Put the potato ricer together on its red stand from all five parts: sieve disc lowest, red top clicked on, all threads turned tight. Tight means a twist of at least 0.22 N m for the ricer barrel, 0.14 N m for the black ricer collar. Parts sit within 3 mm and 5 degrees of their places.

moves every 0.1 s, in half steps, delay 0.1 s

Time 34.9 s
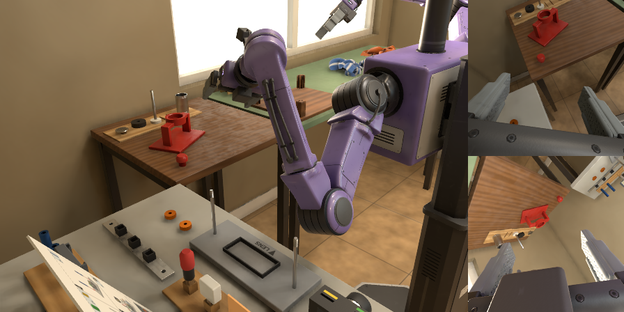C526 R574559598431564466509461408094e692544605 L493573474462560570592532523094e543617417

hold
B501500502
B504500508
B507500517
B511500527
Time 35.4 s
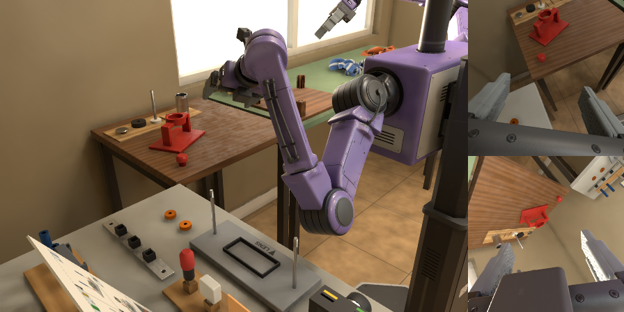C526 R573558598432564465510461409094e692544605 L493573473461560570592532524094e543617417

L498502500 B515501536
B520501545
R496500500 B523501552
L498500500 B526501558
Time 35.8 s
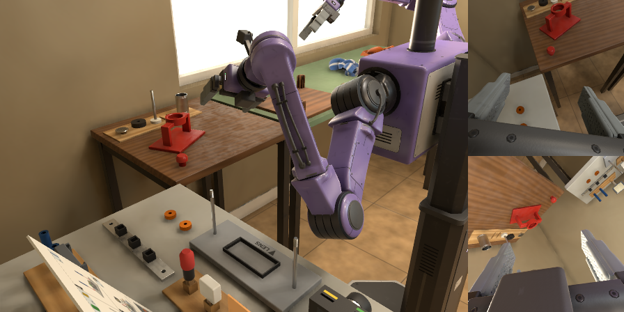C526 R555559595436564457521461410094e671544618 L492573462453560564588532535094e549617412

B528502566
R498500498 L500500498 B531502573
B533502578
B536503581
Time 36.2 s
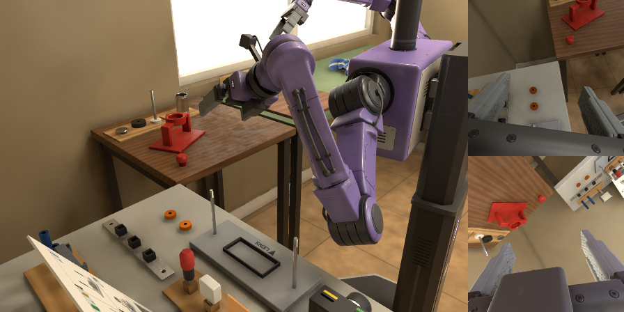C526 R532559589445564447536461415094e648544629 L492573447443560555581532549094e556617408

L500500498 B537503586
B539503588
B539503588
B540503591
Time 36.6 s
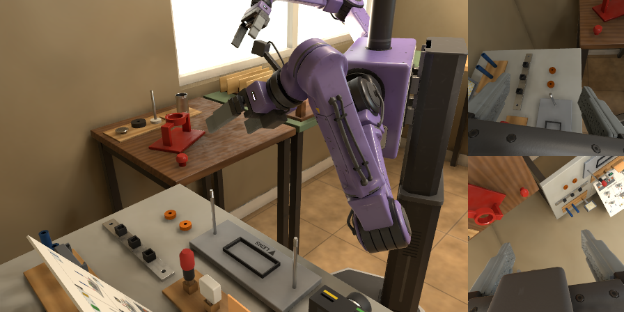C526 R502559574459564435555461426094e606543640 L497573426431560540567532567094e567617403

R500500498 B539504591
B539504590
B538504587
B537503582
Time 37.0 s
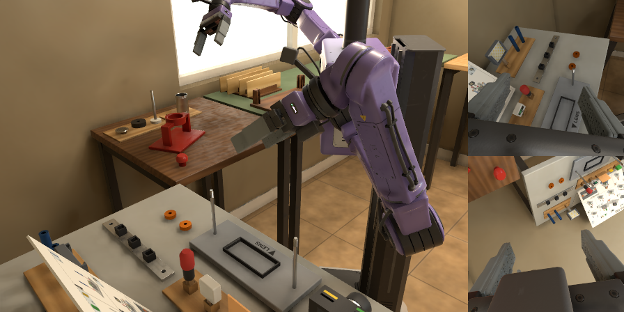C526 R472559547478564426573461444094e548543638 L509573404423560520546532583094e585617402

L500500500 B535503579
B533503575
B530503571
B528502563
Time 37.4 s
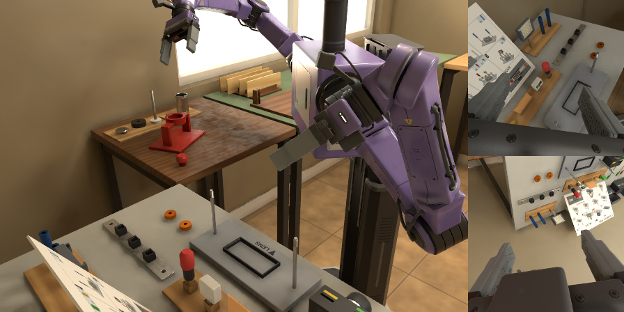C526 R457559524493564424582461459094e518543630 L520573391420560504529532590094e593617403

B525502556
L500500502 B522502549
R500500504 B518502542
B514501533
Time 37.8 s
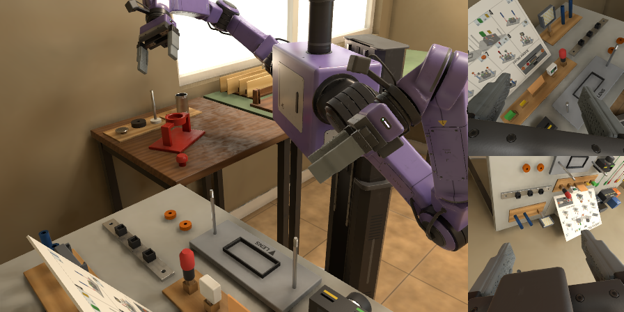C526 R447559503506564424588461473094e486543615 L531574381421560491514532594094e603617406

B511501525
L500498502 B507501517
R502498504 L498498502
hold
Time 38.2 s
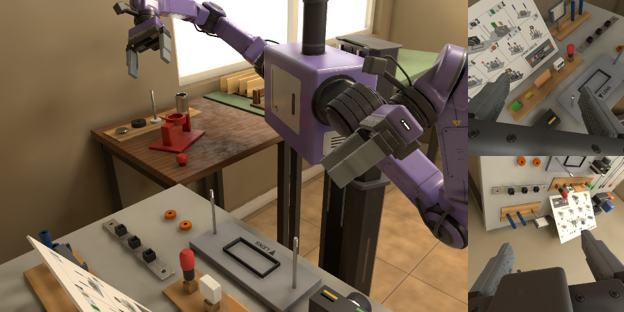C526 R445559496509564424589461478094e478544610 L534574379421560488510532594094e605617407

R502498504
hold
hold
hold
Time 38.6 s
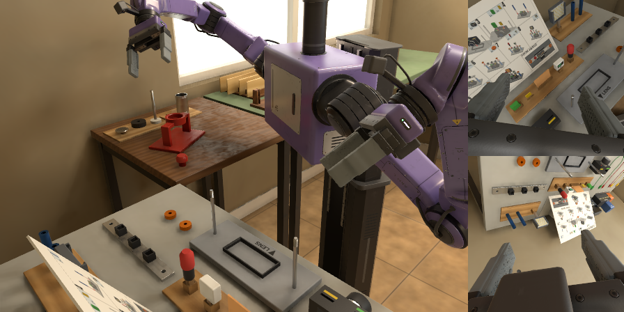C526 R445559497509564424589461478094e478544611 L534573379421560487509532594094e605617407

hold
hold
hold
R493500513506500504500 B500500500
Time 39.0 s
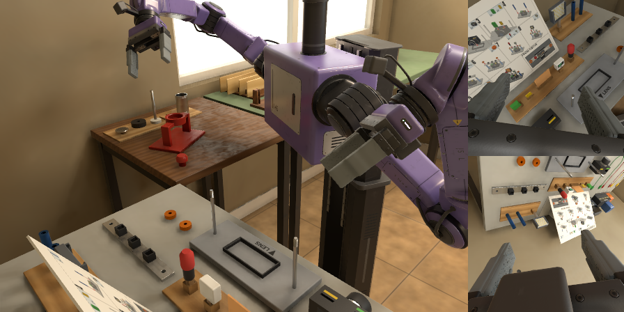C526 R445559497509564424589461478094e478544610 L535573379421560487509532594094e605617407

R482502527515500511500
R464506555530500522500
R448512582543498531500
R432520610555498540500
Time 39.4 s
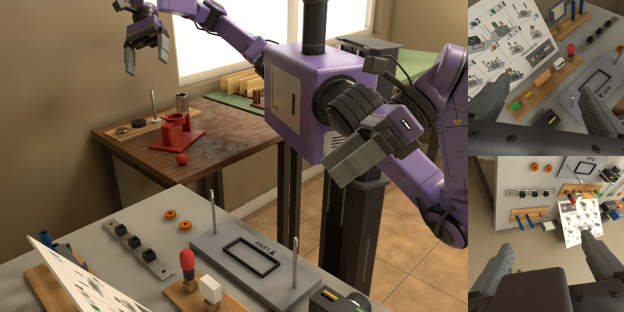C526 R441559502504572431592470474094e479542610 L534573379421560487509532594094e605617407

R420528629564498545496
R414536637566498549500
R412540639566496549493
R414544637562494547500
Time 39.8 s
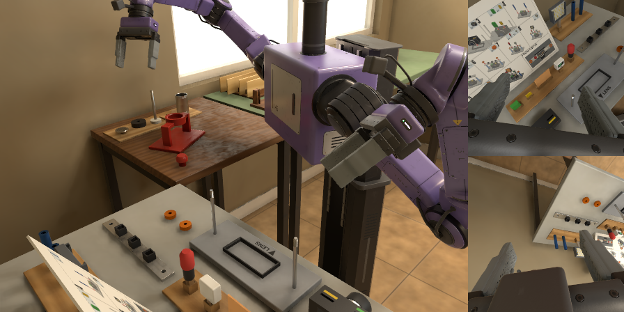C526 R428564524483590460596505471085e484537611 L535573379421560487509532594094e605617407

R414548637557492542495
R418554633549490532500
R422560628540488525495
R425566622531486516500
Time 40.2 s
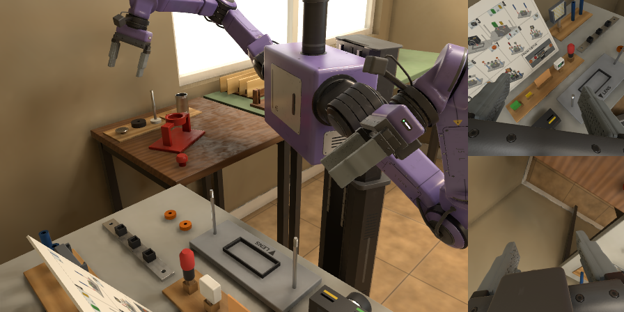C526 R412574549461592490592537485075e488538616 L535573379421560487509532594094e605617407

R427574618527486510496
R432582612520484502500
R436588607516482497497
R442598601511482489500
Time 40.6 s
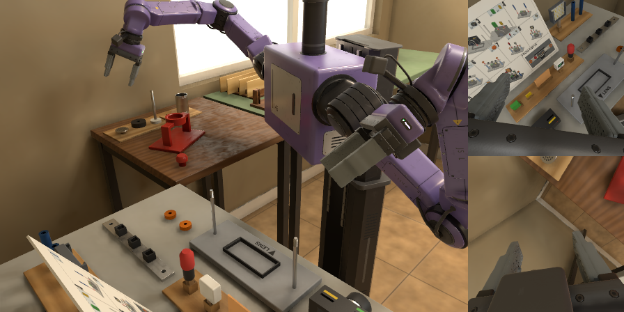C526 R400587569459591498591541499068e488545621 L535573379421560487509532594094e605617407

R447604594507480481500
R452612586504480472500
R458618579502480468500
R465624571503480464500
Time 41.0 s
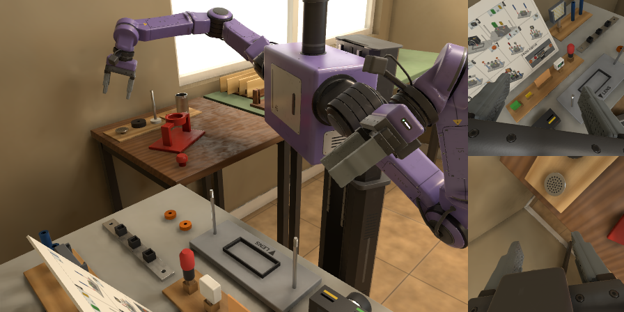C526 R391606584473596497596527511068e483550620 L535573379421560487509532594094e605617407

R471628562505480465500
R478620552506480467500
R483608541506484473500
R490582529506488479500
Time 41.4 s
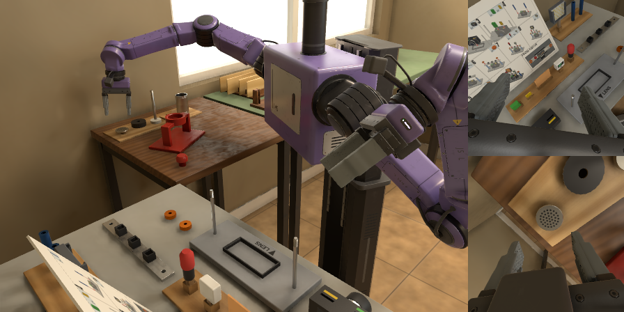C526 R387627594494600498597507523068e472557610 L534573379421560487509532594094e605617407

R493556517505492486500
R497528508
R500510502502498498500
hold
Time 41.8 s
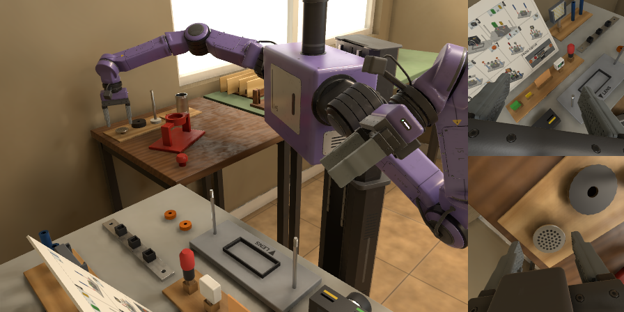C526 R386635597501600500596500526068e467561606 L534573379421560487509532594094e605617407

R500498500
hold
R500502500
R502506498
R506512498
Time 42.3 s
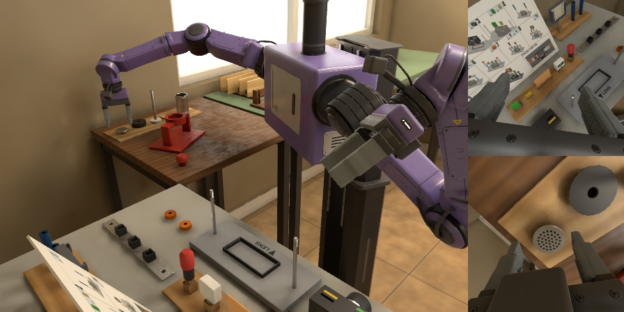C526 R386635597500600500596500527068e467561606 L534573379421560487509532594094e605617407

R508520495
R508526495
R504524496
R502518498
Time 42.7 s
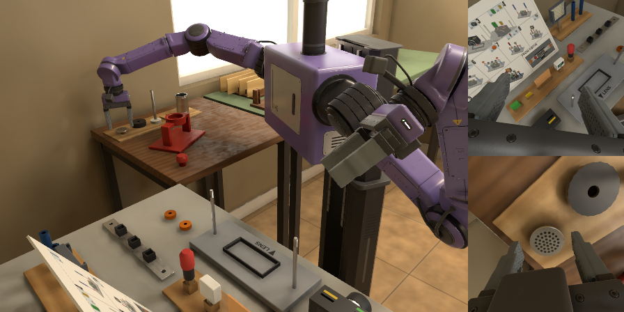C526 R387638596500600500596500527068e468562607 L535573379421560487509532594094e605617407

R500510500
hold
hold
hold
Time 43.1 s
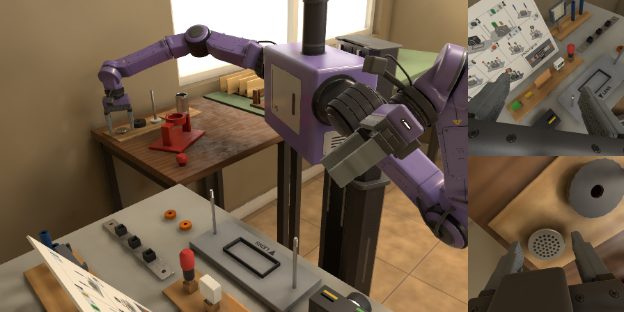C526 R387640596500600500596500527068e467562606 L535573379421560487509532594094e605617407

R500500500500500500477
hold
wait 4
R500490500
R502480500500500502500
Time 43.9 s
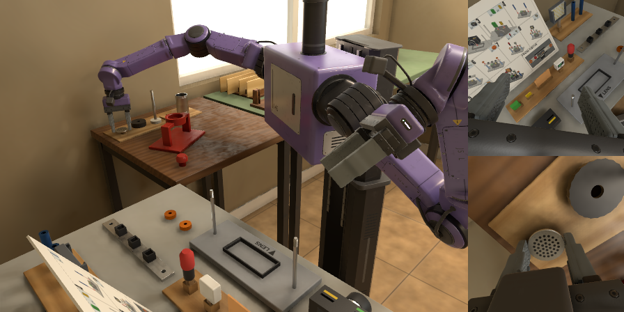C526 R387640596500600500596500527049e467562606 L535573379421560487509532594094e605617407

R506458498501500510500
R514438495503502518500
R523416492504500528500
R537408487507500534500
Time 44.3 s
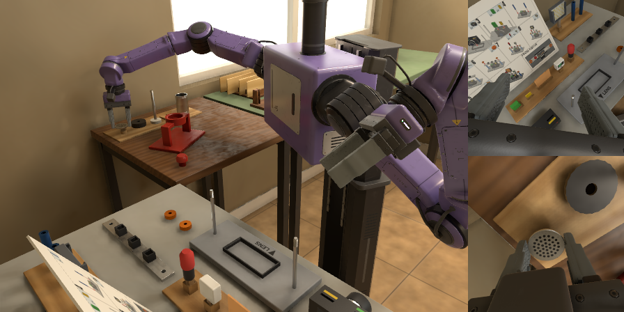C526 R388633595493600501596506526049e474557613 L534573379421560487509532594094e605617407

R555408480507500538500
R572414472507500534500
R590424465504500526500
R603434460501500514500e573562565
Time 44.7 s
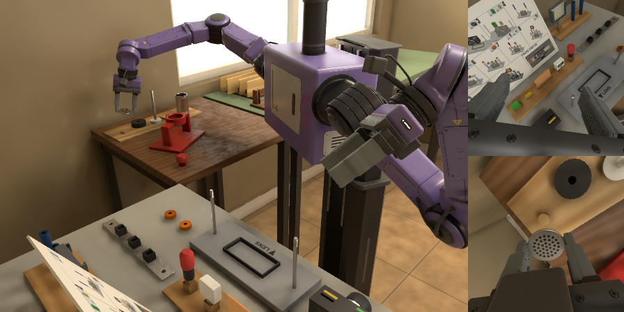C526 R398617592472596505593526527049e490557628 L535573379421560487509532594094e605617407

R613446459498500498500e552578548
R619456461497500486500e533576532
R625468462496500472500e519548517
R627480460495500462500e511526509
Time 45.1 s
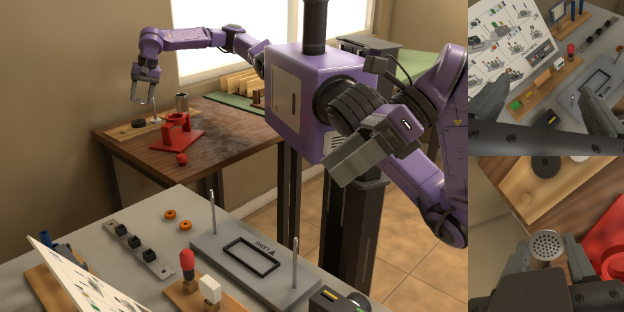C526 R417607584471596504592527527049e498569635 L535573379421560487509532594094e605617407

R621488463495500458500
R610496465495500458500
R584502475496500468500
R559504483498500476500
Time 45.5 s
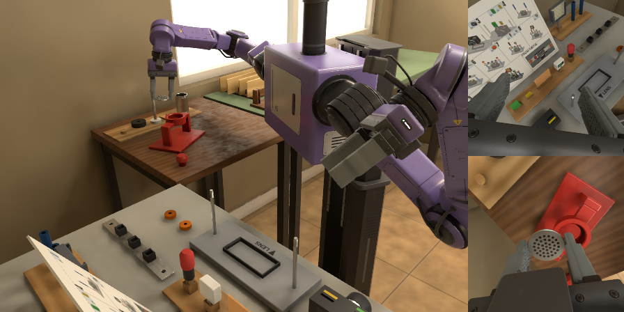C526 R437605578492600501596507527049e499571636 L535573379421560487509532594094e605617407

R531504492499500486500
hold
hold
hold
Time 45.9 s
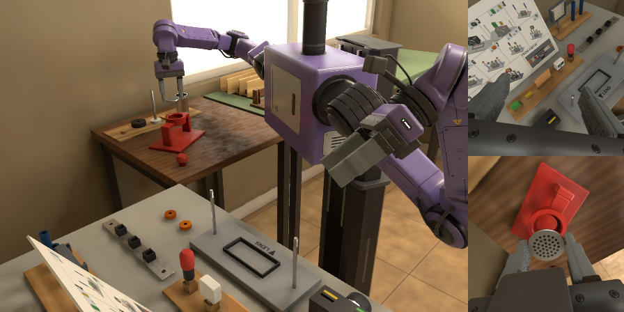C526 R443606576500600500596500527049e499571636 L535573379421560487509532594094e605617407

hold
R502508500
R502516500
R502532498
R502544498
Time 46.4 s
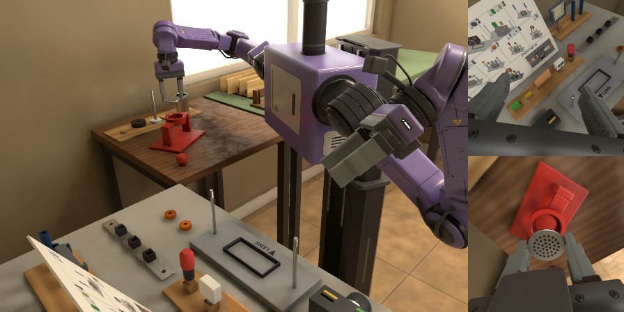C526 R443607576500600500596500527049e499572636 L535573379421560487509532594094e605617407

R502552498
R502554500
R502546500
R500536500
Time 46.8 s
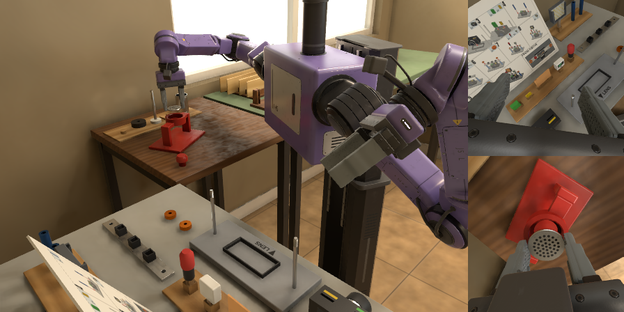C526 R443615576500600500596500526049e500574636 L534573379421560487509532594094e605617407

R500524500
R500514500
hold
R500502500500500500513
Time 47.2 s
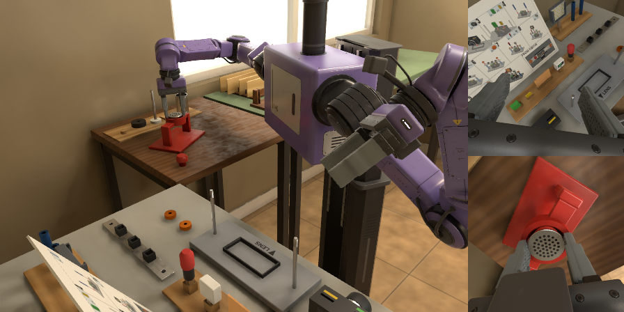C526 R444620576500600500596500527049e501576637 L534573379421560487509532594094e605617407

hold
hold
hold
hold
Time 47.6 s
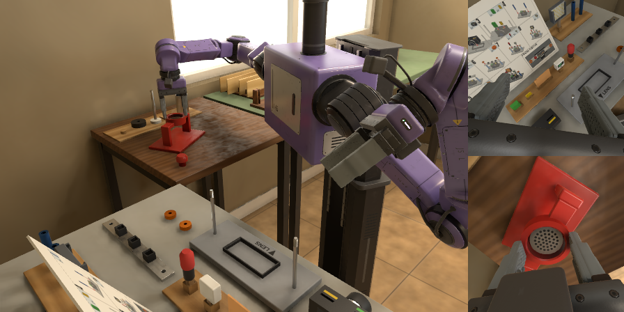C526 R444621576500600500596500527062e501576636 L535573379421560487509532594094e605617407

hold
R500494504500502502500
R499486514500502506500
R495478535503504514500
R490472555506506520500
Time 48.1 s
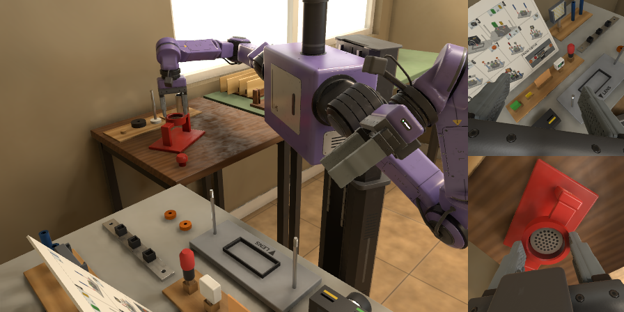C526 R443619577498600500597501526062e501577637 L534573379421560487509532594094e605617407

R486472581508510529500
R486474601511512533503
R487480619513514533500
R488484629514514529500
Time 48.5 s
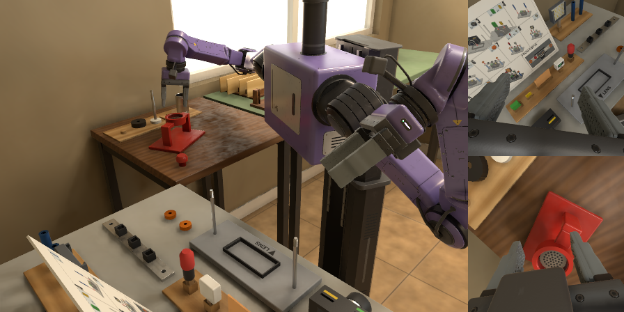C526 R441615591481598505596517521065e510589639 L534573379421560487509532594094e605617407

R488490635514514519500
R491494637513514509504
R492498635506516496500
R496500631499516484500
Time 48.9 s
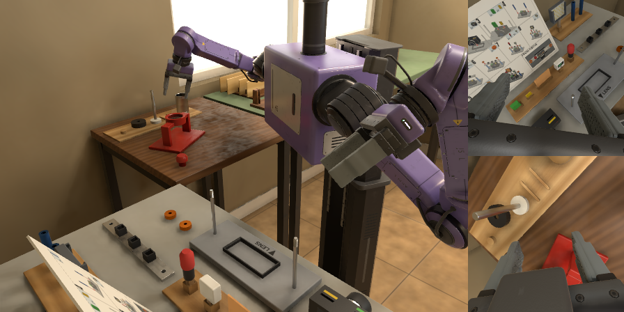C526 R439613617473595514596526513069e524597639 L535573379421560487509532594094e605617407

R500504624490514475500
R501508616484512469500
R502510602482512469500
R501510586482510471500
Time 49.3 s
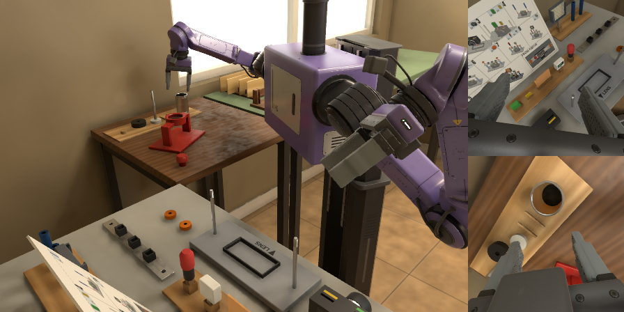C526 R439614635487599508599513505069e523594640 L535573379421560487509532594094e605617407

R501508562486508479500
R501506542491504487500
R500504520495502492500
hold
